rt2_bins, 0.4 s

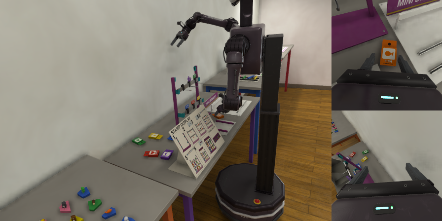R 628 -225 582, 51 55 -66, 75 -66 4, 110. L 255 -136 40, 52 -42 -75, -61 -79 2, 66. Base. Camera -132 1484 800, 44 -81 -39, -90 -43 -11

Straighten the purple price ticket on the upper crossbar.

0 128 128 128 128 128 128 0 156 182 154 129 153 161 102 128 128 128
